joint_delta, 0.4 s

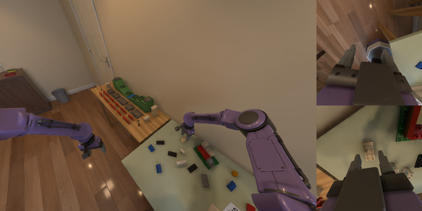R joints 98 29 38 72 -48 -57 113, 573 -270 54, 0 -1 -100, -93 -37 0, 49. L joints 134 22 1 106 -25 -36 29, 475 324 141, 0 0 -100, 9 -100 0, 73. Torso joints 825. Base. Camera 135 -9 769, 75 -8 -65, -11 -99 0

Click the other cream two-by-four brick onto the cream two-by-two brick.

R484494498488493517498500 B500500500
